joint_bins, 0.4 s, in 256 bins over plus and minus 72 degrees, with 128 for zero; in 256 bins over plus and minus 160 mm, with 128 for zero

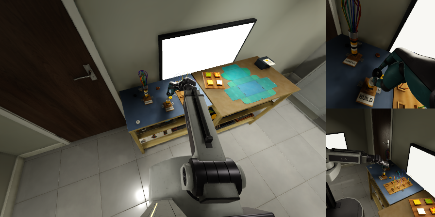R joints 4 81 26 32 -51 -21, 642 73 161, -6 34 -94, 98 18 0, 9, tips 15 26 122, 15 65 123, 7 33 73, -8 29 66, -17 31 59. Torso joints 705. Base. Camera 23 166 892, 55 -4 -84, -8 -100 0

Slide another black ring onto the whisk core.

128 119 136 133 136 121 0 128 128 128 128 128 128 128 128 128 128 128 128 128 128 128 128 128 128 128
